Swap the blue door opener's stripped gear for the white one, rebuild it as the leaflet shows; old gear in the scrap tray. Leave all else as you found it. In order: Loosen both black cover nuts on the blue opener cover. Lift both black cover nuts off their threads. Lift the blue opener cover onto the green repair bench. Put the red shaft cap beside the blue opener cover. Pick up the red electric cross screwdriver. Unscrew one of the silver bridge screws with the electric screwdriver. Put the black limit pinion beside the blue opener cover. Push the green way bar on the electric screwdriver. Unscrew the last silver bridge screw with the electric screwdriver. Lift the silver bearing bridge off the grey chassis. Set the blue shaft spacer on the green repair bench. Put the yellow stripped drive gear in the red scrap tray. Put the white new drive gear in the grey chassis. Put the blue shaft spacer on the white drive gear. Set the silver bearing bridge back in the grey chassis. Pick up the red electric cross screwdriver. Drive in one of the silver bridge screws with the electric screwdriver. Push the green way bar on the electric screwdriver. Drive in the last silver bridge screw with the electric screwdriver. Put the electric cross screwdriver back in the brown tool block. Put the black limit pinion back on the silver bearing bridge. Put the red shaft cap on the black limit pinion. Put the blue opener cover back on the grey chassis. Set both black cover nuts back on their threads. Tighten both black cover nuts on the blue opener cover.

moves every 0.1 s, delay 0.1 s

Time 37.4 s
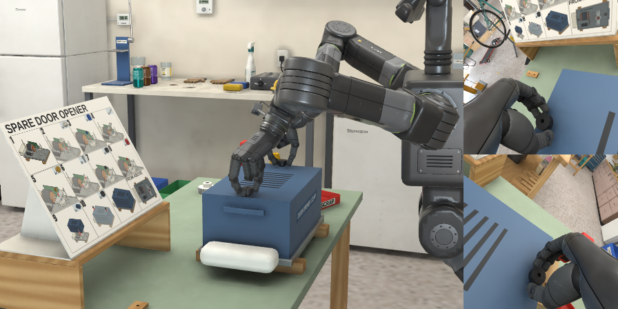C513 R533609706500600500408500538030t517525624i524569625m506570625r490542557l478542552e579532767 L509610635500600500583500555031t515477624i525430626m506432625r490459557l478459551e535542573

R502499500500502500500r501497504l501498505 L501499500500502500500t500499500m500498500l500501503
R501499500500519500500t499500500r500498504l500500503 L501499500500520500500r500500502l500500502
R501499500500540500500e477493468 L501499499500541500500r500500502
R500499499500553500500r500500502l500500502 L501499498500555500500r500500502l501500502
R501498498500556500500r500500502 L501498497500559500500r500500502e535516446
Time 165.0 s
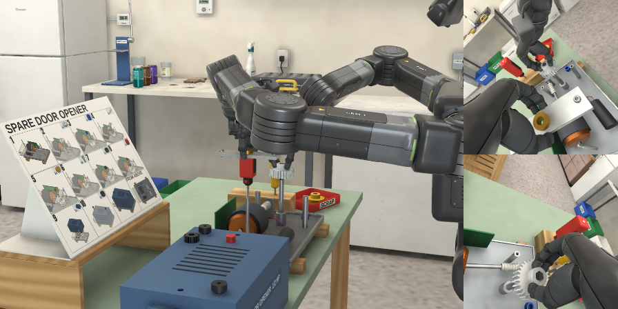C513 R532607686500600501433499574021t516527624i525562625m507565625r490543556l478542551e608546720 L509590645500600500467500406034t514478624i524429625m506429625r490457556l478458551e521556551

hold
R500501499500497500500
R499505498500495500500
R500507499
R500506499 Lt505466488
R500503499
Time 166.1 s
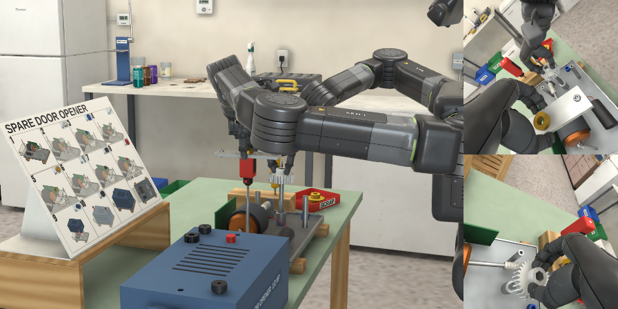C513 R531611686499600500430499571021t516527624i525562625m507565625r490543556l478542551e608548720 L509590645500600500467500406034t515478624i524429625m506429625r490457556l478458551e521556551

R501527499e495508500
R500525499
R501519499
R501514498
R501508499
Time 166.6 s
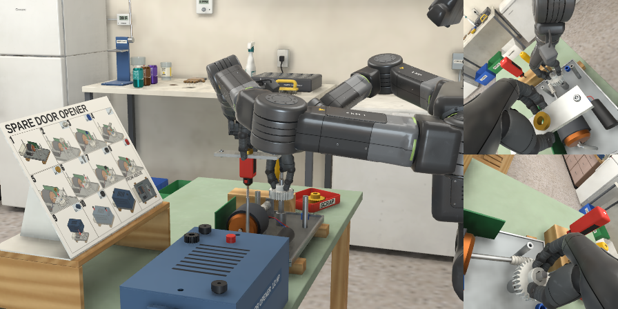C513 R531623686500600500430500571021t516527624i523563625m506564625r490543556l478542551e606552720 L509590645500600500467500406034t515478624i524429625m506429625r490457556l478458551e521556551

R501506499
R501503499
hold
Rt500522493
hold
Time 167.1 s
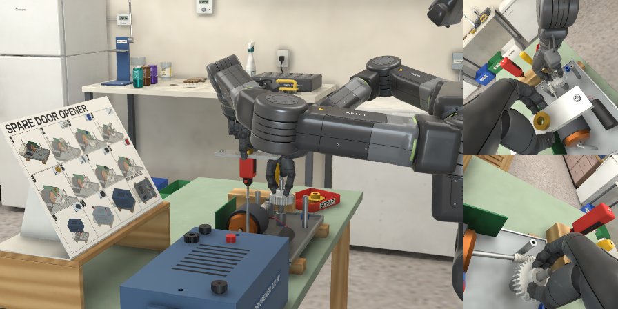C513 R531625686500600500430499571021t517527624i523563625m506564625r490543556l478542551e605553720 L509590645500600500467500406034t515478624i524429625m506429625r490457556l478458551e521556551

hold
R500505499
R500511499
R501515499
R501513499
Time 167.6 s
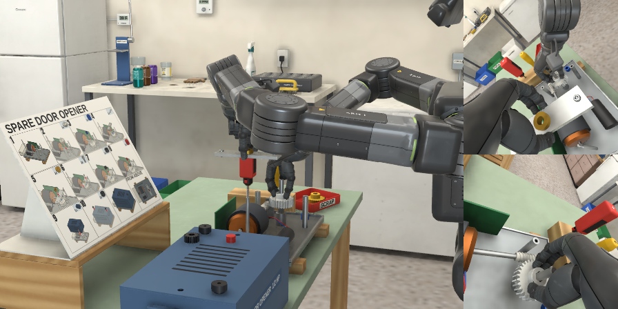C513 R531628686500600500430500571021t516527624i523563625m506564625r490543556l478542551e604555720 L509590645500600500467500406034t515478624i524429625m506429625r490457556l478458551e521556551

R501511499
R501508500t499517495i499493498m500491496
Rt500506499i500498500m500497499
Rt500499500i500501500m500501500
Rt500499500i500501500m500501500
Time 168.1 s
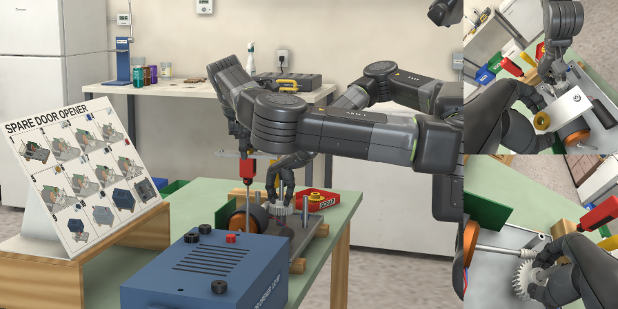C513 R531632686499600500430499571024t516526625i524564626m506566625r490543556l478542551e604557720 L509590645500600500467500406034t515478624i524429625m506429625r490457556l478458551e521556551

Rt500498500i499502500m500502500
Rt500498500i500502500m500502500 Lt502466488i498518495
R501498499t500495500i500508500m500505500r500499501l500499501
R501487499t499490500i500513500m500508500r500500503l500500503
R501473498t498490500m500507500r500499504l500499504
R500457498t499496500i500505500r500497505l501498506
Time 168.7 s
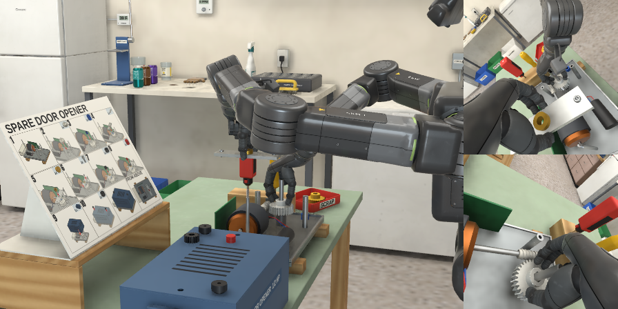C513 R531628686500600500430499571043t516517624i524576626m506574625r490543559l478542554e605555720 L509590645500600500467500406034t514478624i524429625m506429625r490457556l478458551e521556551

R502450499t499506500i500495500m500497500r500497507l501497506
R511450503t500508500i500497500m500498500
R522460508500499500500t501513498i500495499m500495499r500500501l501500500
R534481515t500501500i500499500m500499500r500500501l500500501e541496513
R541504519t500506499i500495499m500496499r500501500l500500499
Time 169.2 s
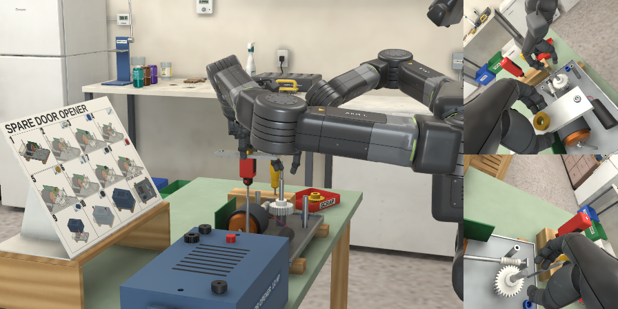C513 R538609690499600500429499571030t516526624i524572625m506571625r490540564l479539559e616548723 L509590645500600500467500406034t514478624i524429625m506429625r490457556l478458551e521556551

R538527517500499499500t499497501i500499501m500500501r500500502l500500501
R529540512
R516547506
R509549503t500498500m500501500
R505542501
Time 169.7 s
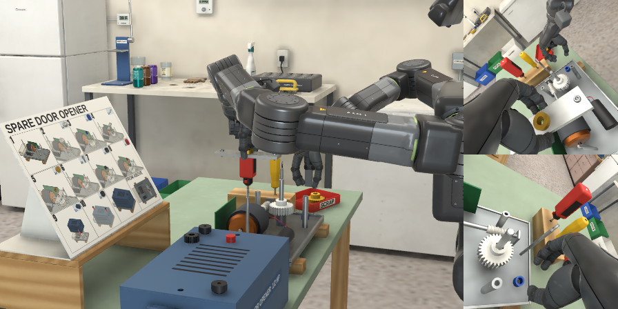C513 R550627696500600500429500570033t515523624i524571626m506571626r490540566l479539560e627558727 L509590645500600500467500406034t514478624i524429625m506429625r490457556l478458551e521556551

R504532500e495510500
R502517500i500500499
R501506499
R501500499
Lt504466488m500518493
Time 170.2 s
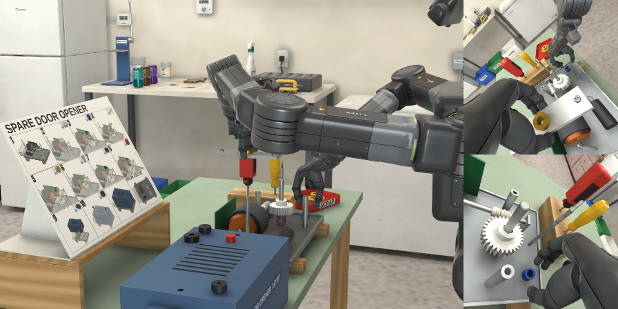C513 R551636696500600500429500570033t515523624i524571625m506571625r490540566l479539560e626561727 L509590645500600500467500406034t514478624i524429625m506429625r490457556l478458551e521556551

hold
R499503501
R495511504
R494517505
R495518504
R498516501
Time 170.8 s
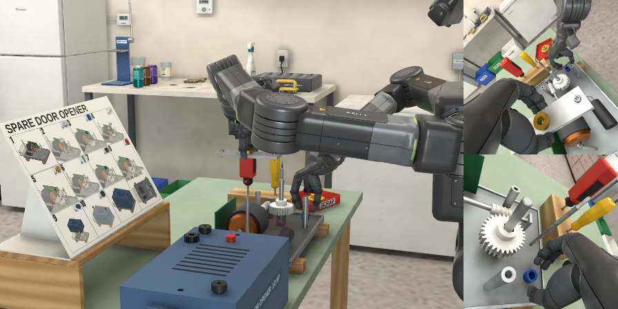C513 R549641698500600500429500570033t515523624i524571625m506571625r490540566l479539560e624563727 L509590645500600500467500406034t515478624i524429625m507429625r490457556l478458551e521556551

R500513500
R501509499t500505500i500496500m500494500
Rt500511500i500490500m500488500
Rt500512500i500489500m500487500
Rt500511500i500490500m500494500
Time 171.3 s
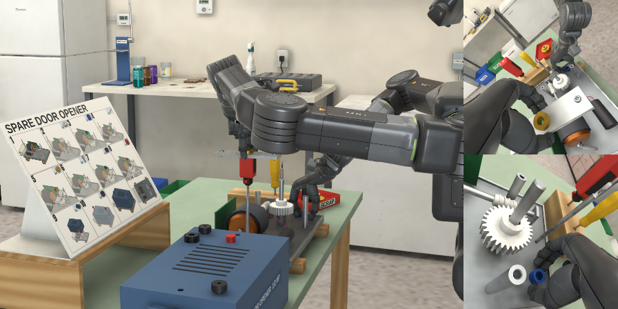C513 R549646698500600500429499570025t515526624i524567625m506566626r490540566l479539560e622564727 L509590645500600500467500406034t515478624i524429625m507429625r490457556l478458551e522556551

Rt500499499i500495500m500499499
Rt501506498i499499499m500496498
Rt502514496i499496498m499492497r500500498l500500498
Rt502522493i498493497m499489496r500500497l501500497 Lt505466488i497518495
R501496499t503523492i499491497
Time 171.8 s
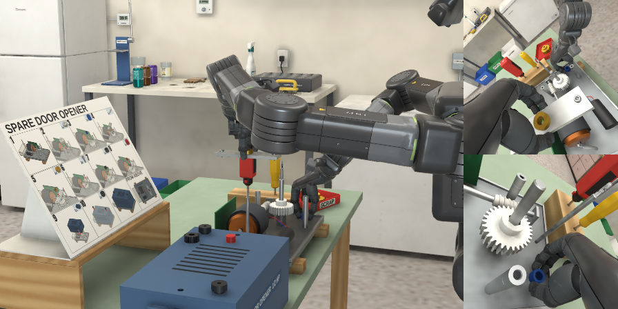C513 R549646698500600500429500570015t515530625i524560625m506560625r490540566l479539559e622564727 L509590645500600500467500406034t515478624i524429625m507429625r490457556l478458551e521556551

R501488499t502522492m500489495r500500497l501501497
R499476498i498490497m500488495r500500497
R498463497500499500500l500500498
R496453495500498500500r500500497l500500498e507480501
R494445493500497500500e506478499
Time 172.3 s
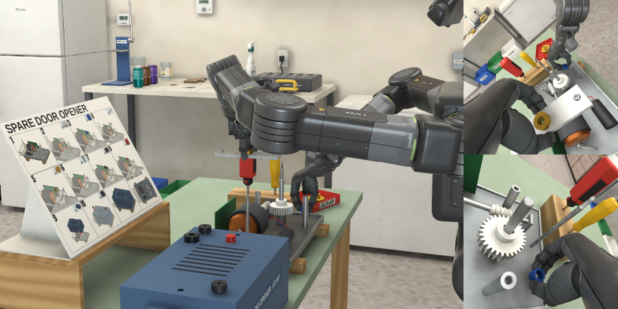C513 R548636698500600500428500570013t515532624i524561625m507560626r490540561l479540555e625560727 L509590645500600500467500406034t516478624i523429625m507430625r490457556l478458551e521556551

R490442491500495500500r500501497l500501498e503478498
R485442488500493500500e497476496
R478452483501490500500 Lt502466488m499517493
R467464476501486500500r500501498l500501498
R466484476500485500500
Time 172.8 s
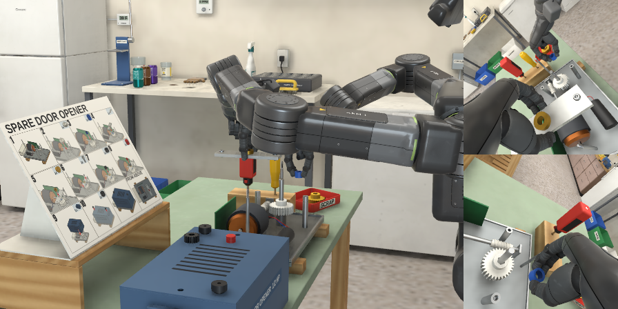C513 R541611693499600501421499561013t515532624i523561625m507560626r490541558l479541552e621549725 L509590645500600500467500406034t516478624i523429625m506430625r490457556l478458551e521556551

R474504481500489500500
R487513489500494500500r499502499
R496509494500497500500
hold
R501499499
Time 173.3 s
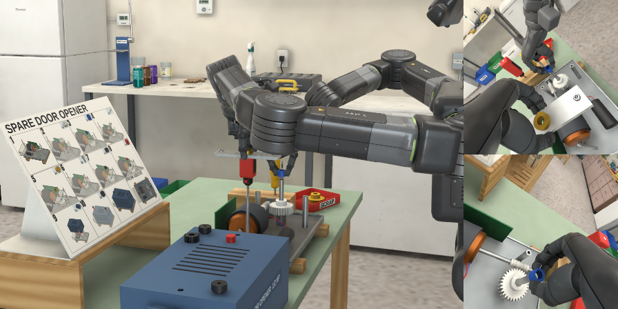C513 R532612686500600501413500549013t515532624i523561625m507560626r490543556l478541551e615549723 L509590645500600500467500406034t516478624i523429625m506430625r490457556l478458551e521556551

R500499499500500501500
R500499499t501521493 Lt501466488
hold
hold
hold
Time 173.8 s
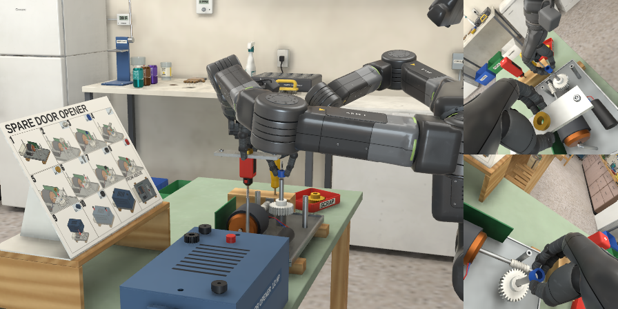C513 R532612686499600501413499549013t515532624i523560625m507560626r490543556l478541551e615549723 L509590645500600500467500406034t514478624i523429625m506429625r490457556l478458551e521556551

hold
R500502499
R500505500
R500508500
R500506500
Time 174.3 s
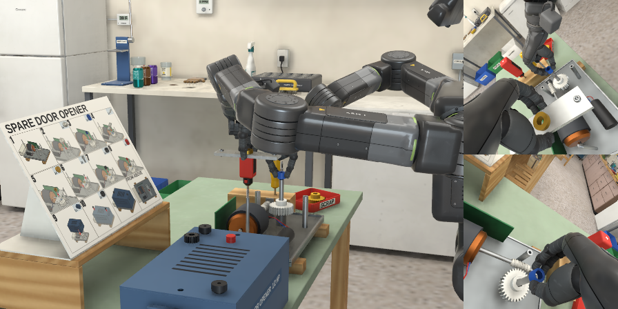C513 R532614686499600500413499549013t515532624i523560625m507560626r490543556l478541551e615550723 L509590645500600500467500406034t514478624i523429625m506429625r490457556l478458551e521556551

R501504499
hold
hold
hold
hold
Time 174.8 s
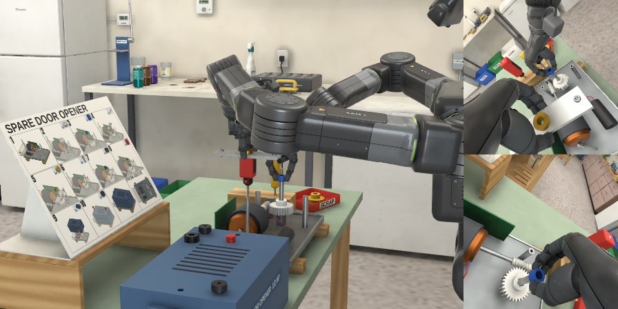C513 R532615686499600500413499549013t515532624i523560625m507560626r490543556l478541551e614551723 L509590645500600500467500406034t514478624i523429625m506429625r490457556l478458551e521556551

hold
R501510499
R501522499
R500529499
R500527499
R501520499
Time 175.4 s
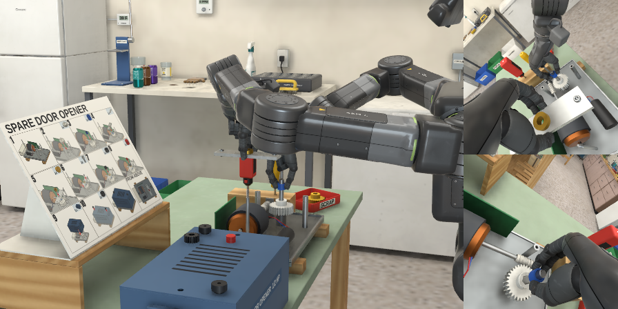C513 R532624686500600500413499549013t515532624i523560625m507560626r490543556l478541551e612555723 L509590645500600500467500406034t514478624i523429625m506429625r490457556l478458551e521556551

R501512499t500516495i499493497m499491496
R501505499t500506499i500498499m500497499
Rt500499500i500501500m500501500
Rt500499500i500502500m500502500
Rt500499499i500502500m500502500
